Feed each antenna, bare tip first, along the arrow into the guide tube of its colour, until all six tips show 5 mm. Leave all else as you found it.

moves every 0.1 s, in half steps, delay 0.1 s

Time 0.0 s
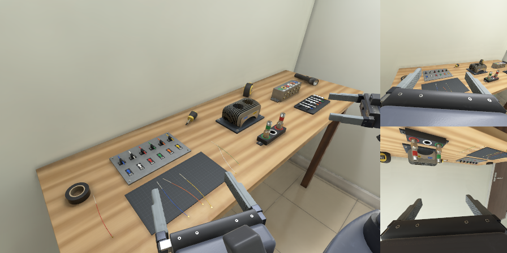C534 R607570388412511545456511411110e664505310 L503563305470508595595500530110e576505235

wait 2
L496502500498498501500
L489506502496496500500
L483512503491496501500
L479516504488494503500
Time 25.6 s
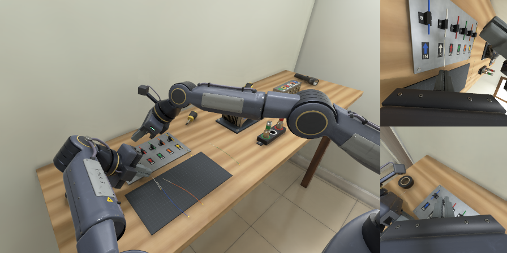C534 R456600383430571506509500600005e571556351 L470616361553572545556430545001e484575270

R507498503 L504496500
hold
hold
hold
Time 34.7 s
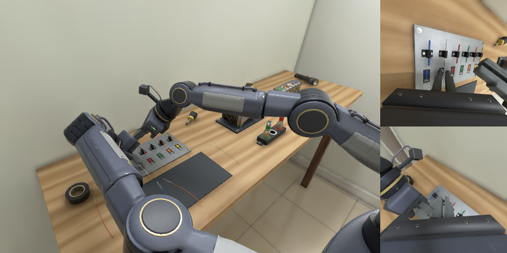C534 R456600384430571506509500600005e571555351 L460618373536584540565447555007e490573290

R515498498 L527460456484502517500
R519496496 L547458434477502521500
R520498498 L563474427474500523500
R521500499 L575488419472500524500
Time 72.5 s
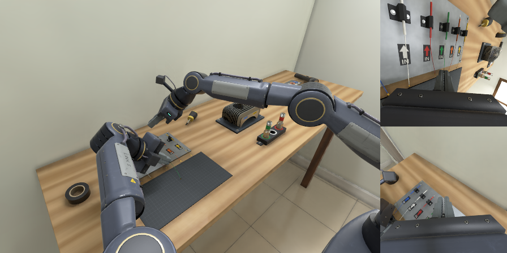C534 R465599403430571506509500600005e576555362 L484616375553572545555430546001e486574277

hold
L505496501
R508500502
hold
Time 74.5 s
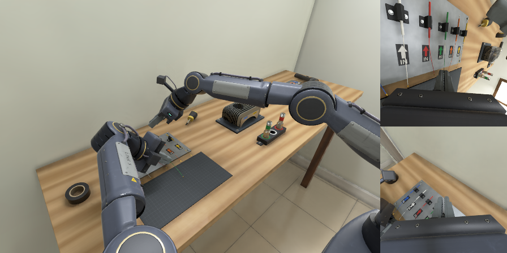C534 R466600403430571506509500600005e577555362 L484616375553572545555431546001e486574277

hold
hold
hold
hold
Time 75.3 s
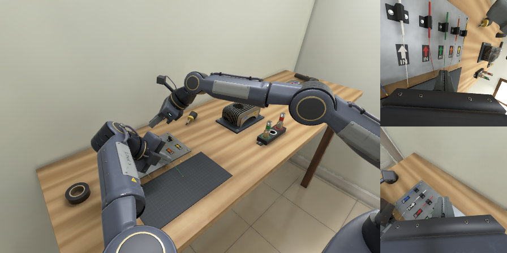C534 R466600403430571506509500600005e577555362 L484616375553572545555431546001e486574277

hold
hold
hold
hold
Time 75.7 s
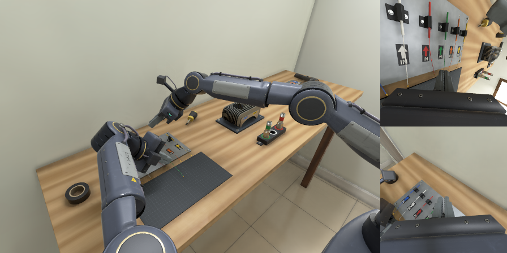C534 R466600403430571506509500600005e577555362 L484616375553572545555431546001e486574277

hold
hold
hold
hold
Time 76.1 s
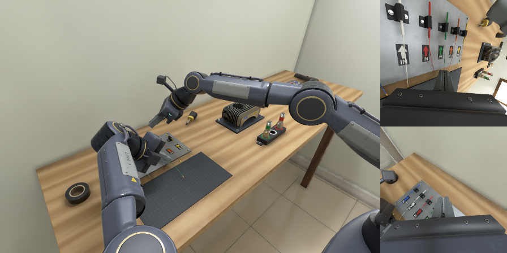C534 R466600403430571506509500600005e577555362 L484616375553572545555431546001e486574277

hold
hold
hold
hold
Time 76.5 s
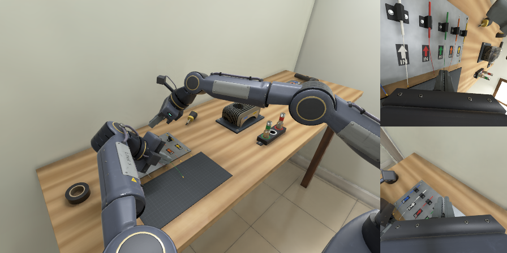C534 R466600403430571506509500600005e577555362 L484616375553572545555431546001e486574277

hold
hold
hold
hold
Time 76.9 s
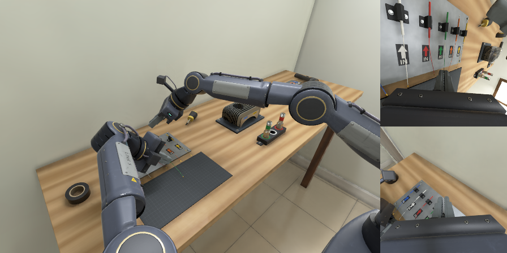C534 R466600403430571506509500600005e577555362 L484616375553572545555431546001e486574277

hold
hold
hold
hold
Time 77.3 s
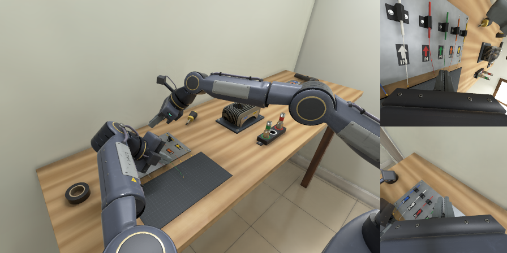C534 R466600403430571506509500600005e577555362 L484616375553572545555431546001e486574277

hold
hold
hold
hold
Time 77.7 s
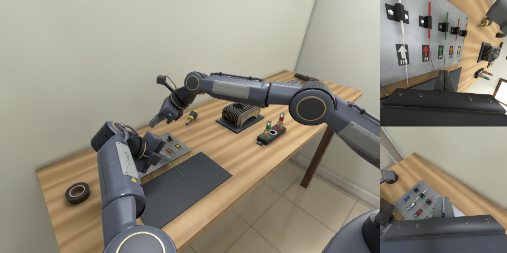C534 R466600403430571506509500600005e577555362 L484616375553572545555431546001e486574277

hold
hold
hold
hold
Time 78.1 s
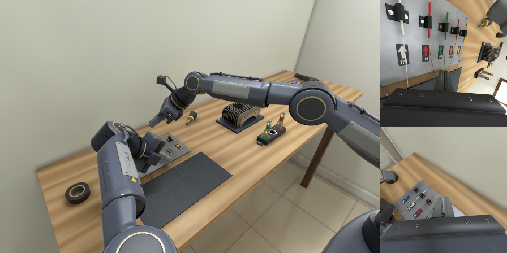C534 R466600403430571506509500600005e577555362 L484616375553572545555431546001e486574277

hold
hold
hold
hold
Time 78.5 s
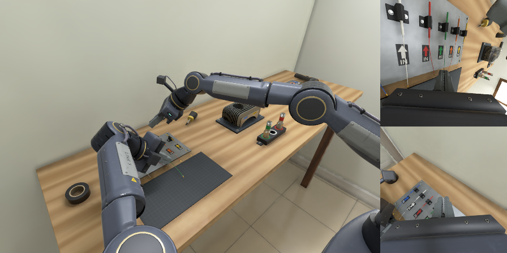C534 R466600403430571506509500600005e577555362 L484616375553572545555431546001e486574277

hold
hold
hold
hold
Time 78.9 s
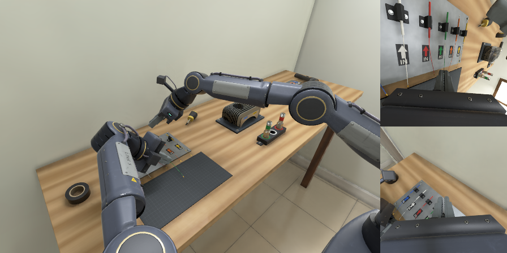C534 R466600403430571506509500600005e577555362 L484616375553572545555431546001e486574277

hold
hold
hold
hold
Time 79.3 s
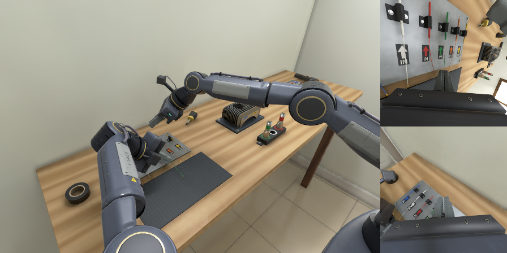C534 R466600403430571506509500600005e577555362 L484616375553572545555431546001e486574277

hold
hold
hold
hold
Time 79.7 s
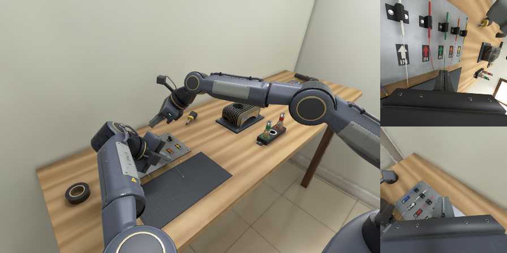C534 R466600403430571506509500600005e577555362 L484616375553572545555431546001e486574277

hold
hold
hold
hold
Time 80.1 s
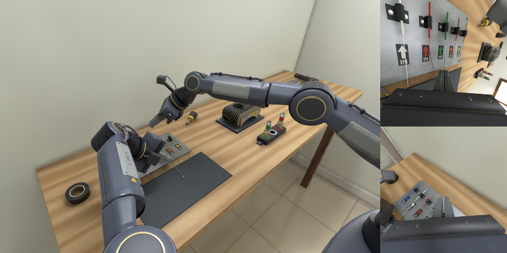C534 R466600403430571506509500600005e577555362 L484616375553572545555431546001e486574277

hold
hold
hold
hold
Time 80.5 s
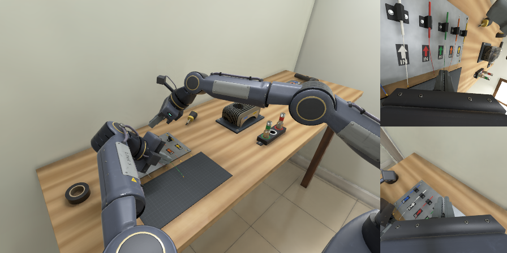C534 R466600403430571506509500600005e577555362 L484616375553572545555431546001e486574277

hold
hold
hold
hold
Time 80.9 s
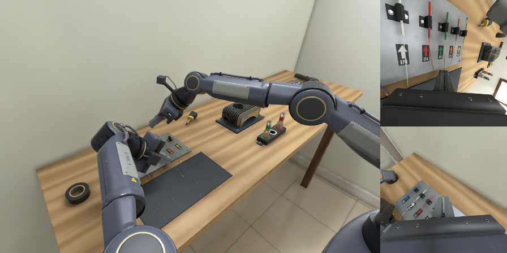C534 R466600403430571506509500600005e577555362 L484616375553572545555431546001e486574277

hold
hold
hold
hold
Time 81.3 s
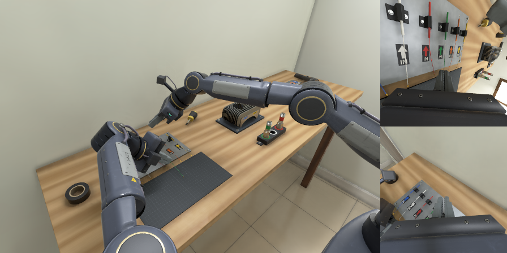C534 R466600403430571506509500600005e577555362 L484616375553572545555431546001e486574277

hold
hold
hold
hold
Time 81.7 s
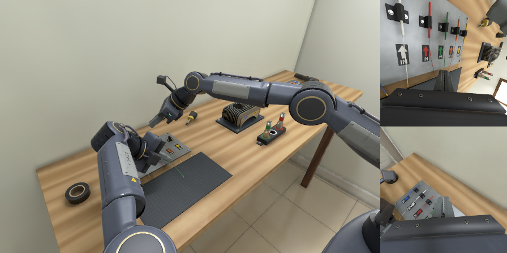C534 R466600403430571506509500600005e577555362 L484616375553572545555431546001e486574277

hold
hold
hold
hold
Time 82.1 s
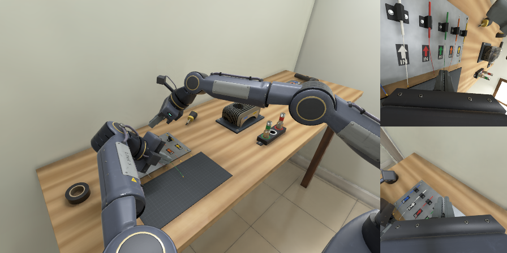C534 R466600403430571506509500600005e577555362 L484616375553572545555431546001e486574277

hold
hold
hold
hold
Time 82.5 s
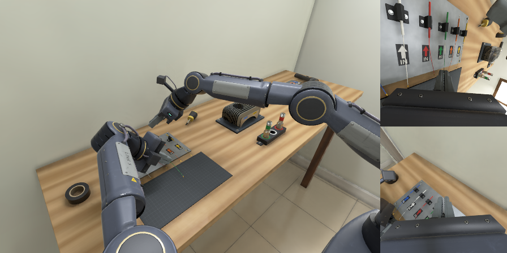C534 R466600403430571506509500600005e577555362 L484616375553572545555431546001e486574277

hold
hold
hold
hold
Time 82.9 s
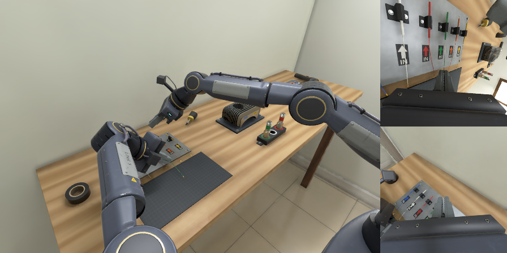C534 R466600403430571506509500600005e577555362 L484616375553572545555431546001e486574277

hold
hold
hold
hold
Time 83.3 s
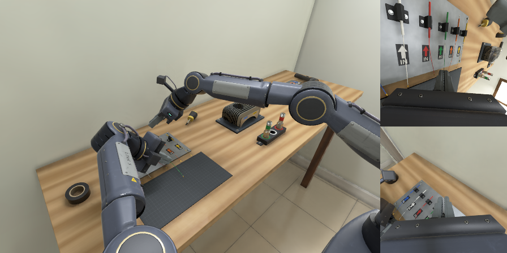C534 R466600403430571506509500600005e577555362 L484616375553572545555431546001e486574277

hold
hold
L501498502
L499498503
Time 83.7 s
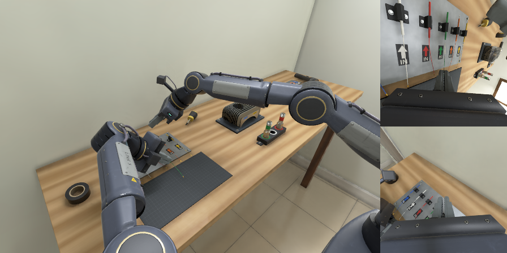C534 R466600403430571506509500600005e577555362 L484616375553572545555431546001e486574277

L499498505
L499500505
L499500505
L498498504
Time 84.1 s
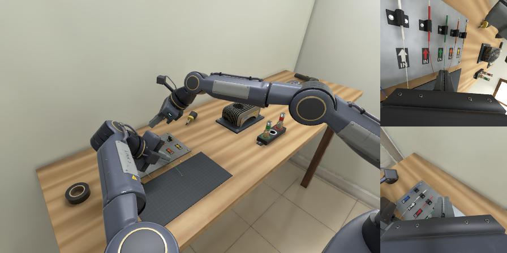C534 R466600403430571506509500600005e577555362 L483616376553572545555431546001e486574279

L499498503
hold
hold
hold
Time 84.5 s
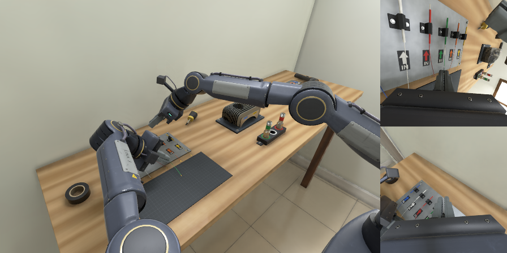C534 R466600403430571506509500600005e577555362 L482617377553572545555431546001e486574280

hold
hold
hold
hold
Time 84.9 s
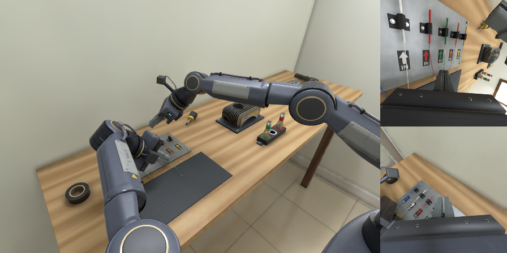C534 R466600403430571506509500600005e577555362 L482617377553572545555431546001e486574280

hold
hold
hold
hold
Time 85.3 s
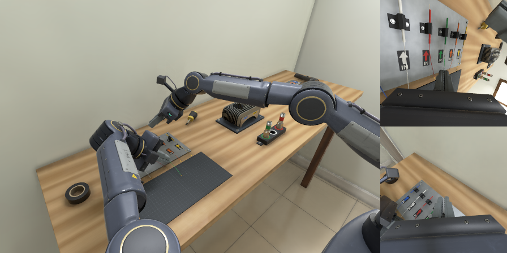C534 R466600403430571506509500600005e577555362 L482616377553572545555431546001e486574280

hold
hold
hold
L499498505
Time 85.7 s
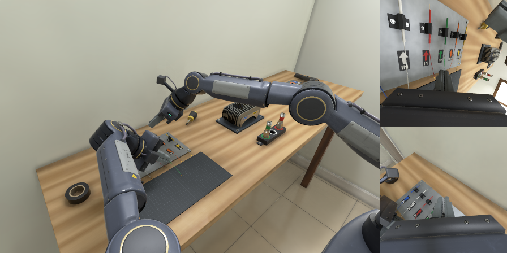C534 R466600403430571506509500600005e577555362 L482616377553572545555431546001e486574280

L493498511
L486500520
L481502526501498502500
L476502531504496502500
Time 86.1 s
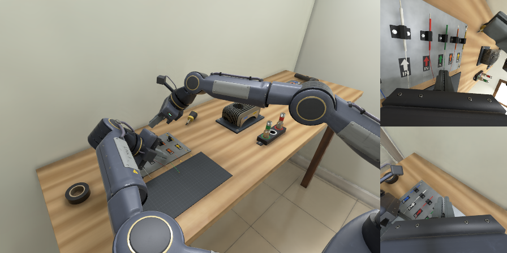C534 R466600403430571506509500600005e577555362 L480617380553572545555431546001e488575284

L475502532504496502500
L478500530505496504500
L486500523503496505500
L491500512
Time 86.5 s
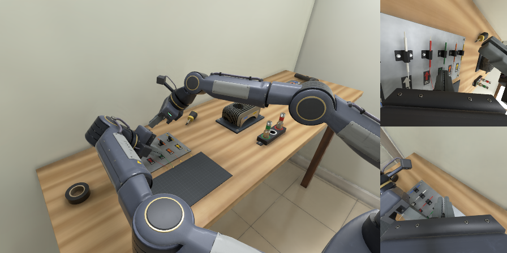C534 R466600403430571506509500600005e577555362 L475617386551572548555430546001e491578294

hold
hold
hold
hold
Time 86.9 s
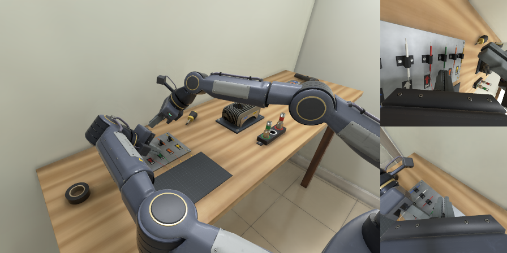C534 R466600403430571506509500600005e577555362 L474618387550572549555431546001e493578296

hold
L503496498
hold
L503498498
hold
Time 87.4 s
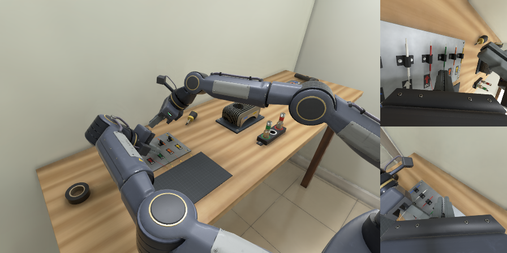C534 R466600403430571506509500600005e577555362 L474617387549572549555431546001e492578296

hold
L503498498
hold
hold
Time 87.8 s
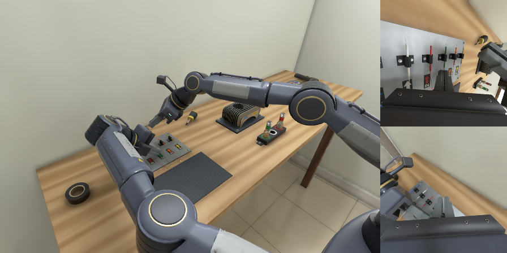C534 R466600403430571506509500600005e577555362 L474618387549572549555431546001e492578296

hold
hold
hold
hold
